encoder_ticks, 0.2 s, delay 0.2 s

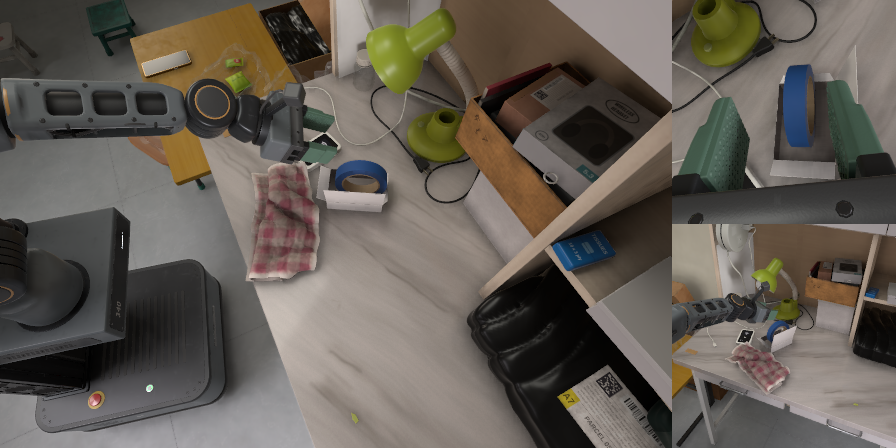R joints -9 19 93 121 -15 70, 680 57 196, 88 -8 -47, -14 -99 -8, 53. Torso joints 274. Camera 625 -355 692, 7 45 -89, 98 -21 -2
1945,2261,3101,3426,1878,2849,53,274

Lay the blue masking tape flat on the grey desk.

1917,2385,2940,3510,1708,2786,53,274
